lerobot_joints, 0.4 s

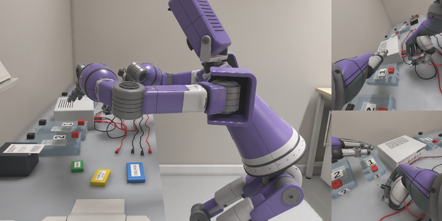R joints 101 45 -62 121 52 -91 114, 540 -91 101, 10 51 -85, 79 -56 -25, 1, tips 18 35 106, 19 56 108, 6 45 63, -10 42 56. L joints 124 32 -83 86 92 -54 6, 609 -2 138, -2 -15 -99, -64 76 -10, 30, tips 56 -104 75, 27 -144 97, 4 -154 102, -17 -145 97. Torso joints 314. Base. Camera 174 1250 518, 9 -96 -27, -99 -10 4
{"right_j1.pos": 101.4, "right_j2.pos": 44.5, "right_j3.pos": -61.7, "right_j4.pos": 120.8, "right_j5.pos": 52.1, "right_j6.pos": -91.1, "right_j7.pos": 113.6, "right_grip.pos": 1, "right_thumb_x.pos": 17.7, "right_thumb_y.pos": 34.9, "right_thumb_z.pos": 105.8, "right_index_x.pos": 18.9, "right_index_y.pos": 56.3, "right_index_z.pos": 107.9, "right_middle_x.pos": 6.3, "right_middle_y.pos": 44.6, "right_middle_z.pos": 62.9, "right_ring_x.pos": -9.9, "right_ring_y.pos": 42.0, "right_ring_z.pos": 56.1, "left_j1.pos": 123.7, "left_j2.pos": 31.6, "left_j3.pos": -82.7, "left_j4.pos": 85.9, "left_j5.pos": 91.7, "left_j6.pos": -53.9, "left_j7.pos": 5.8, "left_grip.pos": 31, "left_thumb_x.pos": 55.8, "left_thumb_y.pos": -103.7, "left_thumb_z.pos": 74.7, "left_index_x.pos": 27.0, "left_index_y.pos": -143.6, "left_index_z.pos": 96.9, "left_middle_x.pos": 4.3, "left_middle_y.pos": -153.7, "left_middle_z.pos": 101.9, "left_ring_x.pos": -17.2, "left_ring_y.pos": -144.6, "left_ring_z.pos": 97.5, "t1.pos": 313.7, "forward.pos": 0.0, "left.pos": 0.0, "turn_left.pos": 0.0}

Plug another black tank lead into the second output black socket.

{"right_j1.pos": 98.9, "right_j2.pos": 53.8, "right_j3.pos": -58.4, "right_j4.pos": 113.4, "right_j5.pos": 55.8, "right_j6.pos": -89.6, "right_j7.pos": 116.9, "right_grip.pos": 0, "right_thumb_x.pos": 18.6, "right_thumb_y.pos": 40.1, "right_thumb_z.pos": 103.5, "right_index_x.pos": 19.8, "right_index_y.pos": 51.1, "right_index_z.pos": 105.4, "right_middle_x.pos": 6.3, "right_middle_y.pos": 44.6, "right_middle_z.pos": 63.1, "right_ring_x.pos": -9.9, "right_ring_y.pos": 43.6, "right_ring_z.pos": 55.4, "left_j1.pos": 123.3, "left_j2.pos": 15.6, "left_j3.pos": -86.1, "left_j4.pos": 74.3, "left_j5.pos": 83.6, "left_j6.pos": -48.8, "left_j7.pos": 9.3, "left_grip.pos": 31, "left_thumb_x.pos": 55.8, "left_thumb_y.pos": -103.7, "left_thumb_z.pos": 74.7, "left_index_x.pos": 26.8, "left_index_y.pos": -143.3, "left_index_z.pos": 96.7, "left_middle_x.pos": 4.3, "left_middle_y.pos": -153.7, "left_middle_z.pos": 101.9, "left_ring_x.pos": -17.1, "left_ring_y.pos": -144.4, "left_ring_z.pos": 98.2, "t1.pos": 312.8, "forward.pos": 0.0, "left.pos": -0.1, "turn_left.pos": 0.0}
